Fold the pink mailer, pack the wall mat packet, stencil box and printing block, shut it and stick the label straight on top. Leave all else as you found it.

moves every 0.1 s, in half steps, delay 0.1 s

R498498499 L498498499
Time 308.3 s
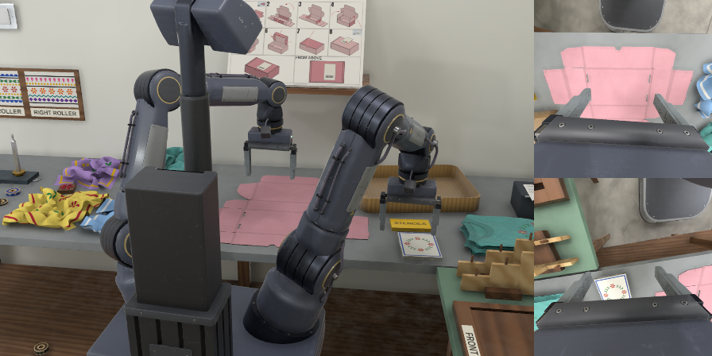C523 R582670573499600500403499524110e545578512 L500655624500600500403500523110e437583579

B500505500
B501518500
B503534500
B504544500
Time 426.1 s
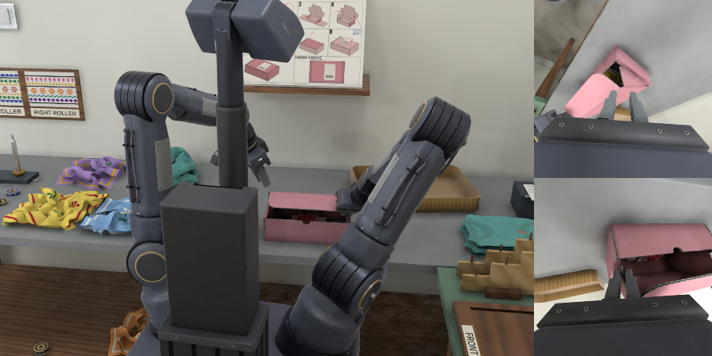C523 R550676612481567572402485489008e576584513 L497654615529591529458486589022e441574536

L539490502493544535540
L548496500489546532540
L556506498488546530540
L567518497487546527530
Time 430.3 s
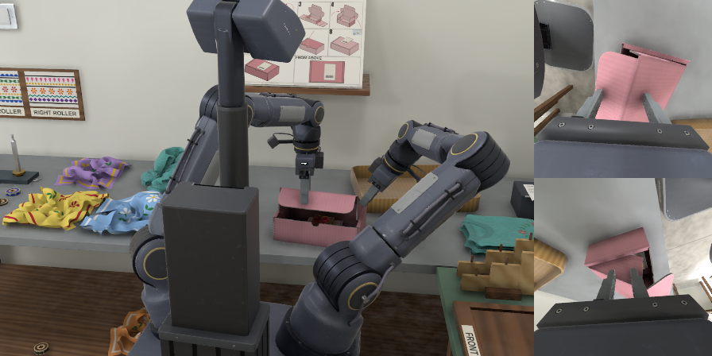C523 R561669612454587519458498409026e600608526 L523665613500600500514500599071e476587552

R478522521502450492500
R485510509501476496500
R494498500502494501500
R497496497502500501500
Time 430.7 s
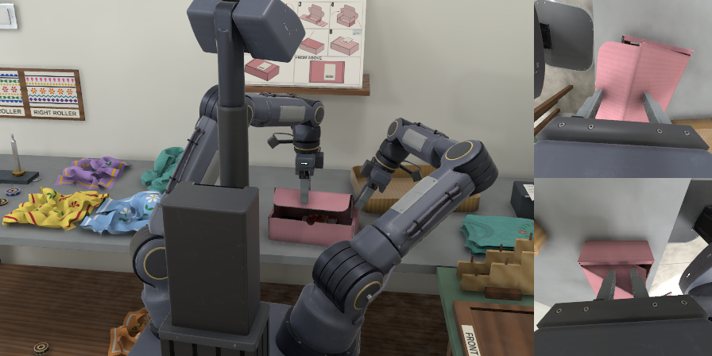C523 R558673615454588506486500401026e600613535 L523665613500600500514500599071e476587552

hold
hold
R498504491500506500524
R498512485500510500500
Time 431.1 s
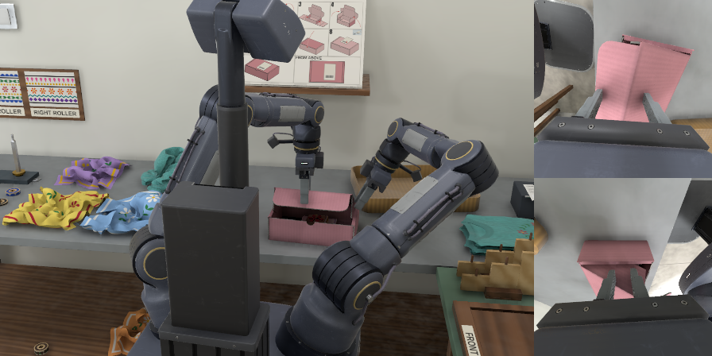C523 R558673615454588507485500401026e600612534 L523665613500600500514500599071e476587552

R497516481500512500500
R497514481500512500500
R497512489500508500500
R497512495
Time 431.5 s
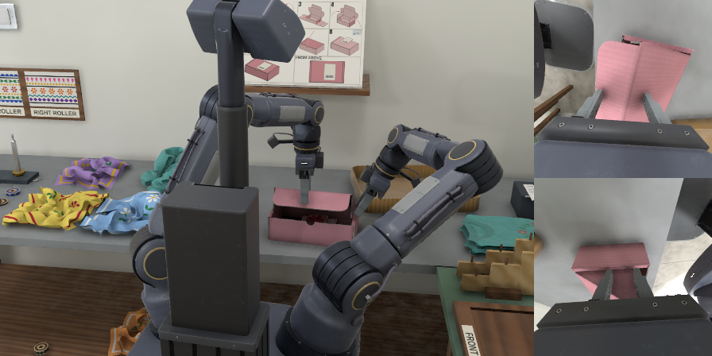C523 R558676611454588511477500403049e601611530 L523665613500600500514500599071e476587552

R496512499
R496512501
R496514501
R496516499
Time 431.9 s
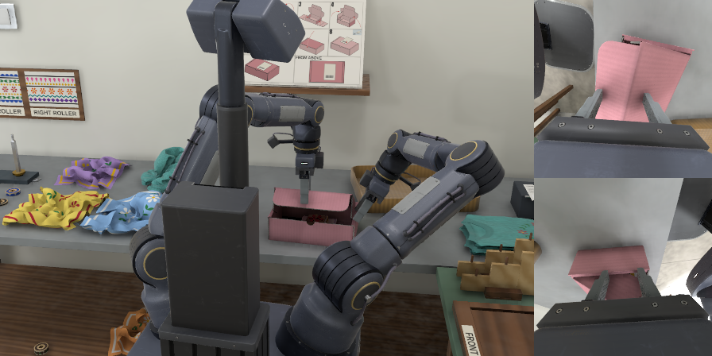C523 R557679612454588511477500403050e602612531 L523665613500600500514500599071e476587552

R497518497 L504498499500504500500
R499520498 L511498499500510500500
R499522498 L513500499500514500500
L512502501504512499500
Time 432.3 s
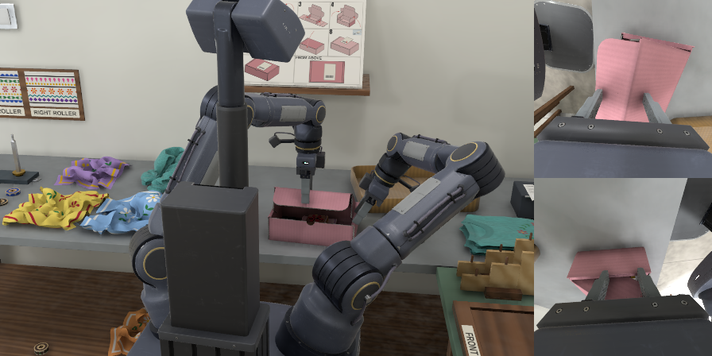C523 R557680612454588511476500403049e602612531 L524664612500600500519500598071e477587553

L513508506514508495500
L513516507524502494500
L509520513524500494500
L506520518518500494500
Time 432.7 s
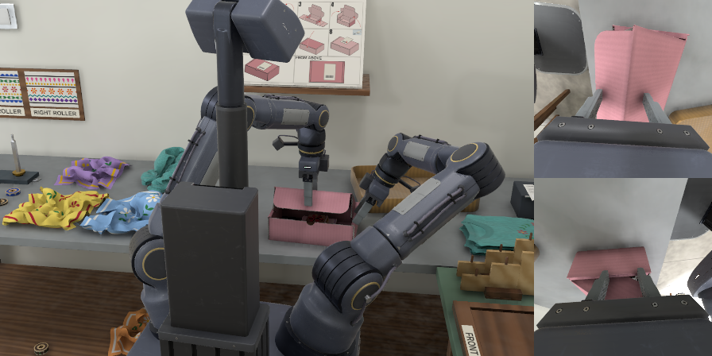C523 R557680612453588512476500403049e602613531 L527667614503599513524486596071e477586549

L505518522
L502518523
L502514523498500501500
L503514519495500503500
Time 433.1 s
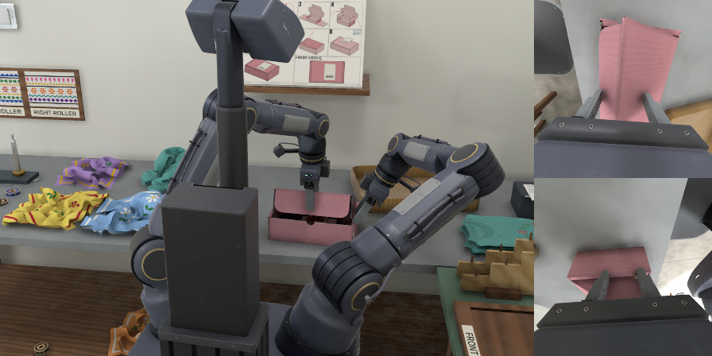C523 R557680612453588511476500403049e602613531 L528671618505599516523483596071e479588552

L501514511498500499500
L498518501505500497500
L497522495518500496500e505492466
L496526493524498496521e508490455
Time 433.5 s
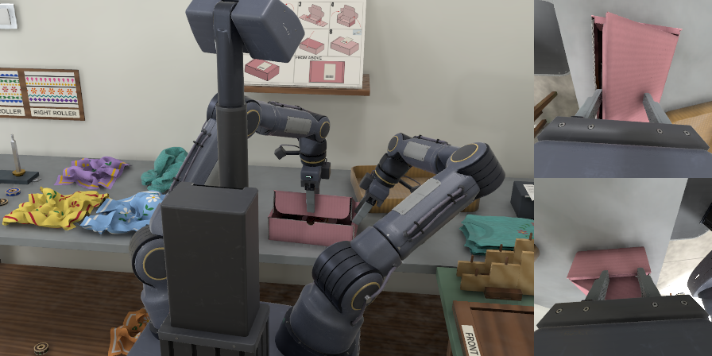C523 R557680612453588511476500403049e602613531 L529673619505598518523482595071e480588550

L495520486e502492468
L494510484498500499500e498496491
L493506480491500502500
L493502481489500503500
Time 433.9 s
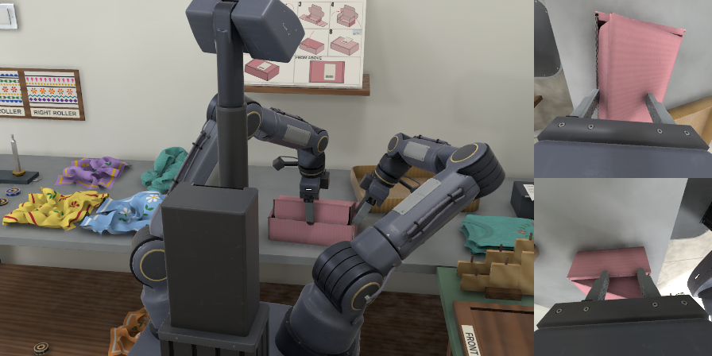C523 R557680612453588511477500403049e602613531 L528677617506597525523474594092e480587546

L494504478480500505500
L494510476471500507500
L493514480469500506500
L494514482474500505500
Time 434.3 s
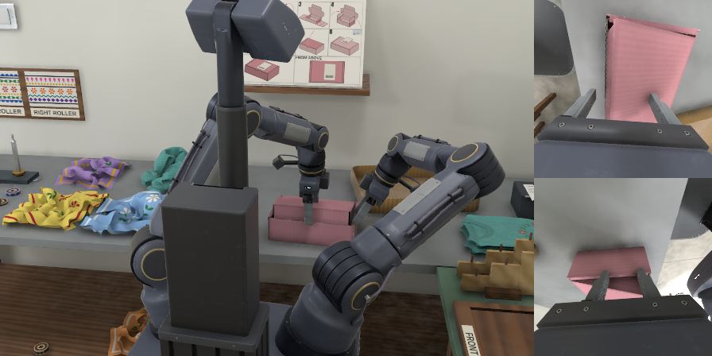C523 R557680612453588511477500403049e602613531 L527678613503599512523488597093e480589552

L495514488480500505500
L496512493486500505500
L497510495489500503500
L497508495489500501500
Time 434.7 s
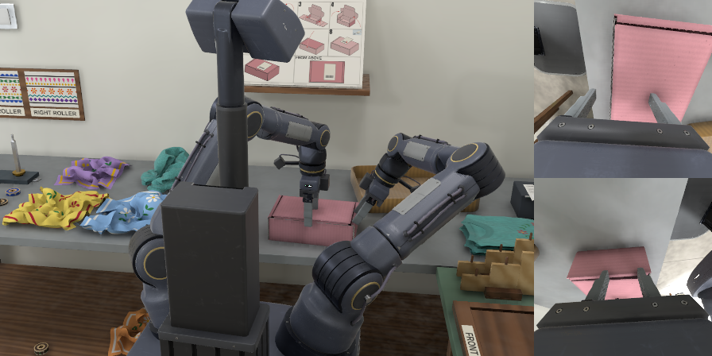C523 R557680612453588511477500403049e602613531 L527680612500600500523500597092e481591556

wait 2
L497504497
hold
R499520498 L497502497
R499508498 L497488497
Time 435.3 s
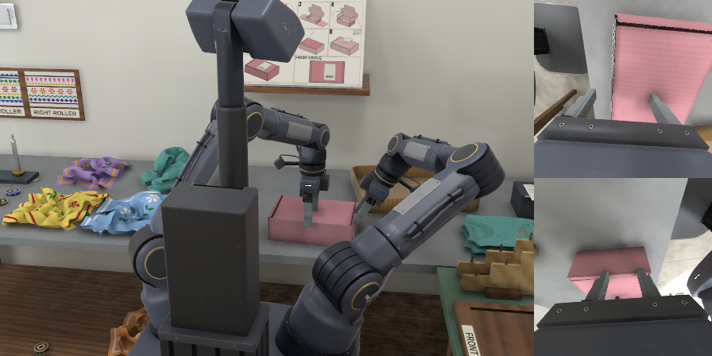C523 R557680612453588511477500403049e602613531 L527680612500600498523502597092e481592557

R499494498 L496468499496500499500
R499480498 L495444517493502488500
R505466497501502496500 L492432537487504478460
R538448498504504491500 L489444557480504468460
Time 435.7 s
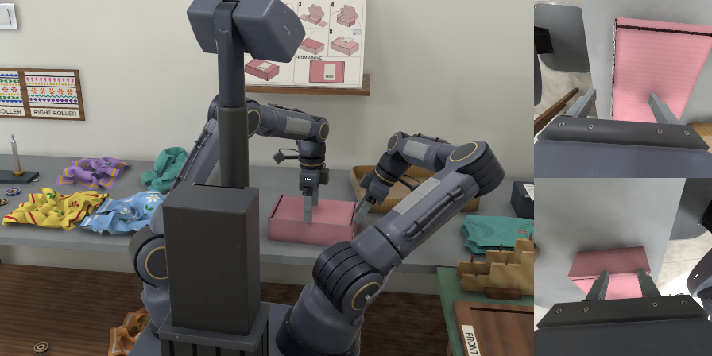C523 R557678612454588511477500403050e601610530 L527672614505600494524505597092e475590561

R579438500510506484508e495474464 L489464563473506460460
R607444503514508479500 L488480569471506459460
R618458507517510474500 L488486569471506459460
R628466509518512470500 L487490571470506459460
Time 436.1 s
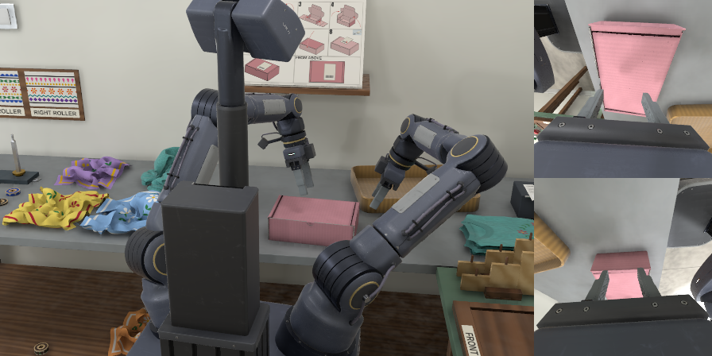C523 R575667612466592520472511404051e599604521 L525665628531592475531516594053e466598579

R625472511519512468500 L487492565473506462460
R627478511521512468500 L491496541484502475466
R627478511521514466500 L497498512494500490500
R630480510521514466500e502500484
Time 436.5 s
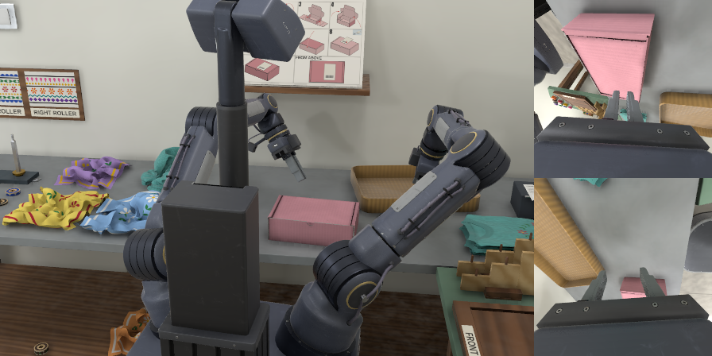C523 R603661615490593536469531410058e597601515 L523664640549577460538522590000e462609592

R631482512522514464500e507506487
R629486514522514464500e508510492
R626484515522514464500
R628488515521514466500
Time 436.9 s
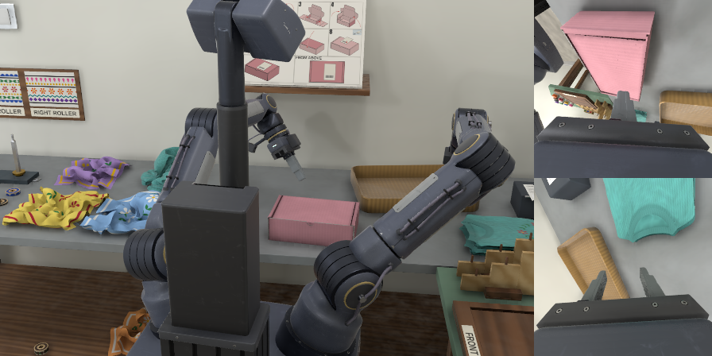C523 R631658618517585549471552420058e599603513 L523664639549577460538522590000e462609592

R626492515521512466500
R630498516523512467500
R625502519523512467500
R622514522521512468500
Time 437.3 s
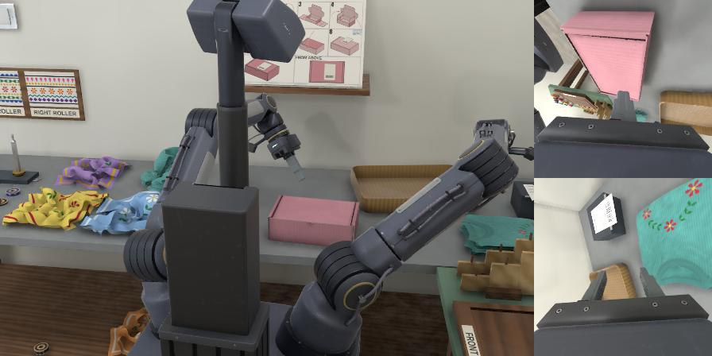C523 R659657621541570559479570432058e603608516 L523664639549577460538522590000e462609592

R613528526518512472500e530558541
R600550529514510477500
R581566532511506482500
R544548522
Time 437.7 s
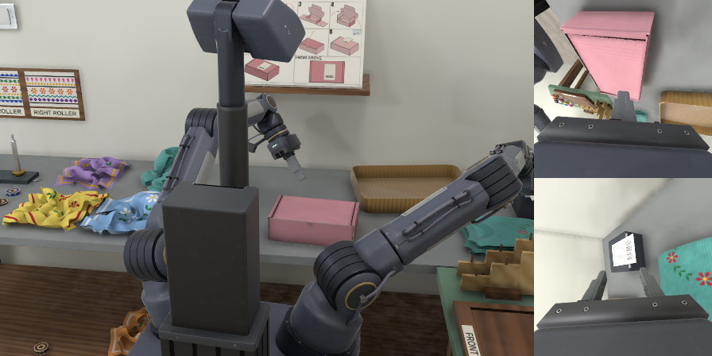C523 R683665626557553562488580442058e609621525 L523664640549577460538522590000e462609592

R512518509503502497500
hold
hold
hold
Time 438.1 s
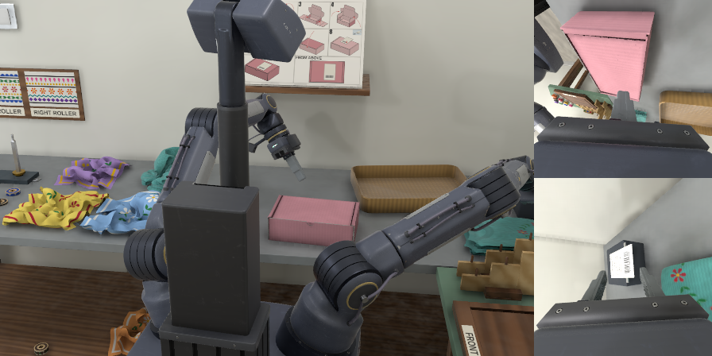C523 R687669628559551563490582443058e610624527 L523664639549577460538522590000e462609592

hold
R509508513
R524518525
R531524531
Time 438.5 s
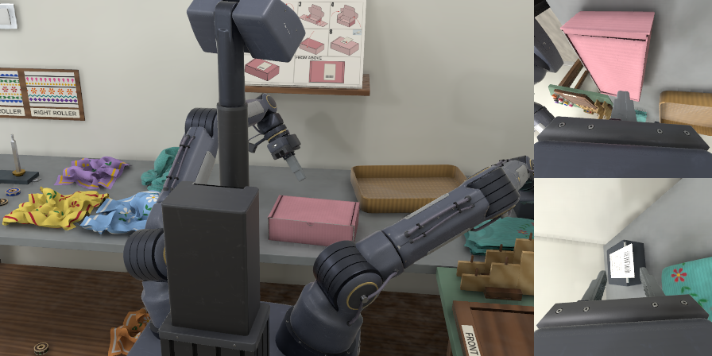C523 R689671631559551563490582443058e611629530 L523664639549577460538522590000e462609592

R530522529502502501500
R522516525
R518514519
R510508509
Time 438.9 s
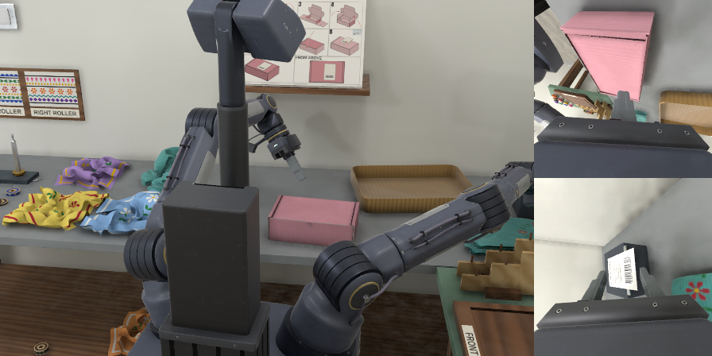C523 R695675636559551563489582444058e611640539 L523664640549577460538522590000e462609592

hold
hold
R496496499500500500460
R496496499500500500460
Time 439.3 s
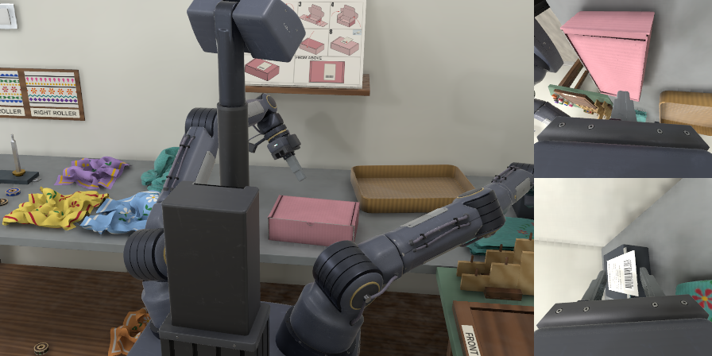C523 R696676637559551563489582444058e610641540 L523664639549577460538522590000e462609592

R496496499500500500460
hold
R499498498501500498460
R498498499501500498462
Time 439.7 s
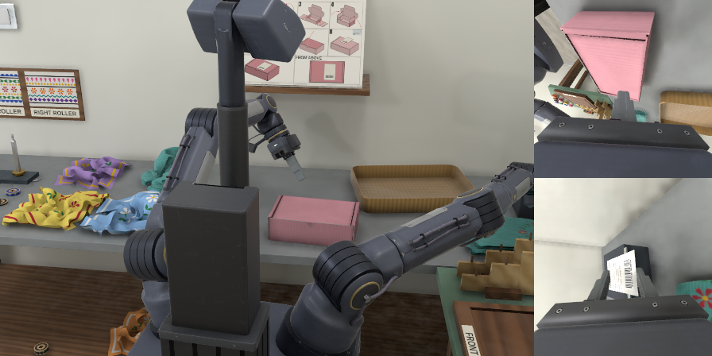C523 R696676637559551562489582443031e611641540 L523664639549577460538522590000e462609592

hold
hold
hold
hold
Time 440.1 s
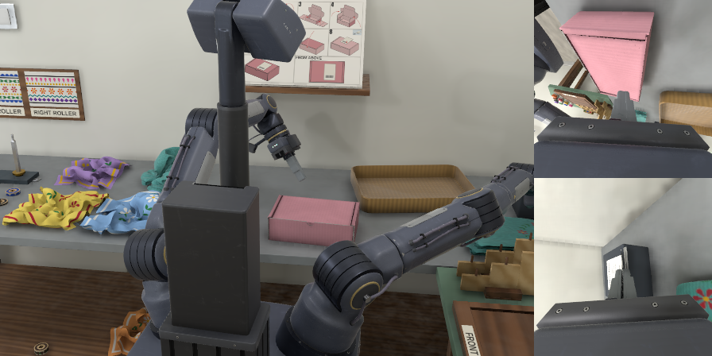C523 R696676638560551562490582444000e610642541 L523664640549577460538522590000e462609592

hold
hold
R497490497
R497482497
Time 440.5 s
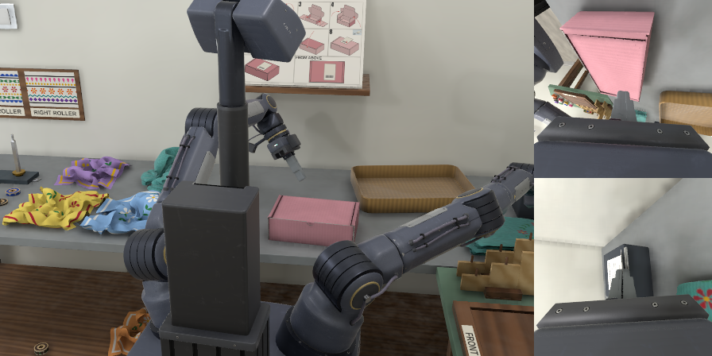C523 R696676638560550562490582444000e610642541 L523664640549577460538522590000e462609592

R496478499
R496478499
R498474501
R498468501
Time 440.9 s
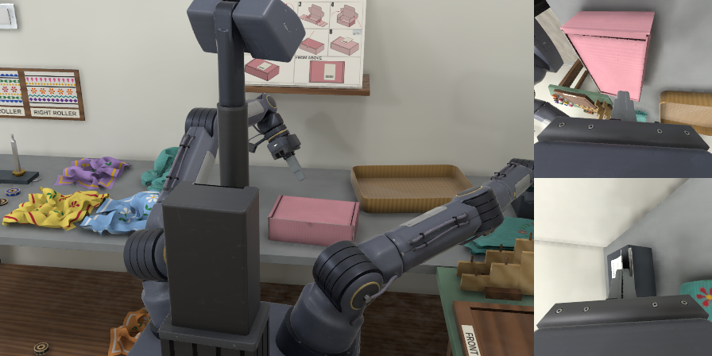C523 R696672638560551562490582444000e610640541 L523664639549577460538522590000e462609592

R497466503
R491464502
R468454498
R436442493
